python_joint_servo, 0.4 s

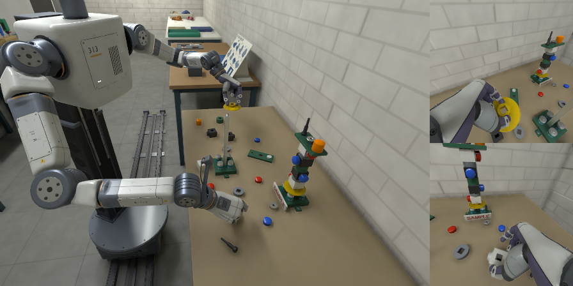R joints 35 27 -40 75 52 -43 33, 657 -123 65, 0 54 -84, 100 0 0, 37, tips 15 11 124, 15 82 126, 6 43 74, -10 40 66, -22 39 60. L joints 0 63 -4 125 48 -57 70, 506 303 226, 20 -50 -84, -93 -38 0, 15, tips 15 -25 124, 17 -65 126, 7 -45 63, -10 -42 56, -22 -42 51. Torso joints 718. Base. Camera 758 -593 669, -28 76 -59, 93 37 3
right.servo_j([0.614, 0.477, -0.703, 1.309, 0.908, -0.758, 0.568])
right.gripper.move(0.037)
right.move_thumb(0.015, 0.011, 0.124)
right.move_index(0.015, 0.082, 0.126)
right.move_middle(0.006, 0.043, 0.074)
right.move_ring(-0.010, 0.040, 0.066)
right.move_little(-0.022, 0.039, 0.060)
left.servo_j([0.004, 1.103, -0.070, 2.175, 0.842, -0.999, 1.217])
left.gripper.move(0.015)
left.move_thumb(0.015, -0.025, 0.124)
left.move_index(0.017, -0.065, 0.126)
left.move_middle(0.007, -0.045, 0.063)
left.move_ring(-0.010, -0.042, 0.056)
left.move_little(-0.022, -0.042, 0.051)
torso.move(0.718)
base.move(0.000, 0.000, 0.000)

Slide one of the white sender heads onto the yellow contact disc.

right.servo_j([0.613, 0.477, -0.703, 1.308, 0.910, -0.757, 0.566])
right.move_thumb(0.015, 0.012, 0.124)
right.move_index(0.015, 0.083, 0.126)
right.move_middle(0.006, 0.043, 0.073)
left.servo_j([0.433, 0.897, -0.347, 2.228, 0.767, -1.312, 1.293])
left.gripper.move(0.000)
left.move_thumb(0.018, -0.046, 0.118)
left.move_index(0.019, -0.043, 0.118)
left.move_middle(0.007, -0.044, 0.063)
left.move_ring(-0.010, -0.043, 0.056)
left.move_little(-0.021, -0.041, 0.052)
